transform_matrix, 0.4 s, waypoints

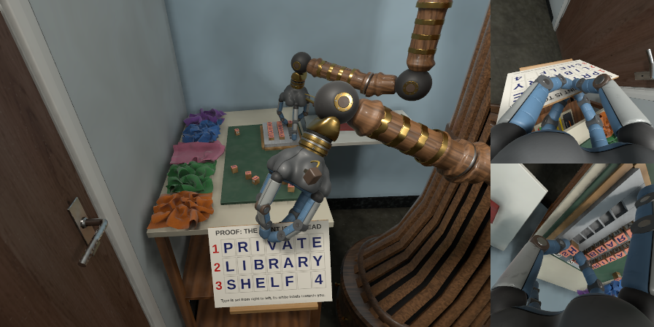R 490 -456 846, 14 -15 -98, 99 6 14, 19, tips 0 -20 179, 137 0 165, 0 19 179, -136 0 165. L 588 402 1028, 48 43 -76, 58 49 65, 4, tips 0 12 175, 11 0 175, 0 -12 176, -11 -1 176. Base. Camera 575 835 1484, 9 -83 -55, -100 -6 -8
right matrix: -0.042 0.989 0.144 0.490 0.987 0.063 -0.148 -0.456 -0.155 0.136 -0.978 0.846; gripper: 0.019; thumb: 0.000 -0.020 0.179; index: 0.137 0.000 0.165; middle: 0.000 0.019 0.179; ring: -0.136 0.000 0.165
left matrix: -0.655 0.584 0.479 0.588 0.755 0.491 0.435 0.402 0.019 0.647 -0.763 1.028; gripper: 0.004; thumb: 0.000 0.012 0.175; index: 0.011 0.000 0.175; middle: 0.000 -0.012 0.176; ring: -0.011 -0.001 0.176
base: 0.000 0.000 0.000

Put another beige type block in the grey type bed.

right matrix: -0.051 0.998 0.047 0.493 0.998 0.053 -0.041 -0.457 -0.044 0.045 -0.998 0.842; gripper: 0.004; thumb: 0.000 -0.018 0.177; middle: 0.000 0.016 0.178
left matrix: -0.655 0.584 0.479 0.587 0.755 0.489 0.437 0.403 0.021 0.648 -0.761 1.029; gripper: 0.000; thumb: -0.005 -0.009 0.160; index: -0.024 -0.019 0.144; middle: 0.017 0.026 0.142; ring: 0.022 0.014 0.148
